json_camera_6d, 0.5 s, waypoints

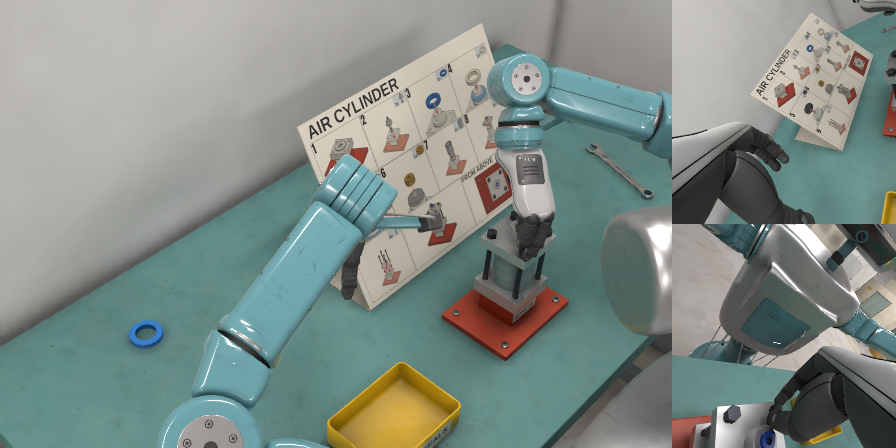R 257 29 1235, -1 75 66, 7 66 -75, 1, tips 14 36 124, 16 59 125, 6 45 62. L 4 51 1117, 0 75 66, 27 64 -72, 63, tips 15 -8 125, 21 -86 126, 4 -86 126. Base. Camera 1005, 0 -75 -66
{"right": {"position": [0.257, 0.029, 1.235], "rotation": [0.997, -0.040, 0.064, 0.075, 0.657, -0.750], "gripper": 0.001, "thumb": [0.014, 0.036, 0.124], "index": [0.016, 0.059, 0.125], "middle": [0.006, 0.045, 0.062]}, "left": {"position": [0.004, 0.051, 1.117], "rotation": [0.963, -0.175, 0.203, 0.268, 0.636, -0.723], "gripper": 0.063, "thumb": [0.015, -0.008, 0.125], "index": [0.021, -0.086, 0.126], "middle": [0.004, -0.086, 0.126]}, "base": [0.000, 0.000, 0.000]}

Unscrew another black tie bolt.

{"right": {"position": [0.257, 0.017, 1.227], "rotation": [0.872, 0.326, -0.366, -0.490, 0.575, -0.655], "gripper": 0.006, "thumb": [0.015, 0.033, 0.124], "index": [0.015, 0.063, 0.126], "middle": [0.006, 0.045, 0.062]}, "left": {"position": [0.004, 0.051, 1.117], "rotation": [0.964, -0.175, 0.203, 0.268, 0.637, -0.723], "gripper": 0.064, "thumb": [0.015, -0.007, 0.125], "index": [0.021, -0.086, 0.126], "middle": [0.004, -0.085, 0.125]}, "base": [0.000, 0.000, 0.000]}
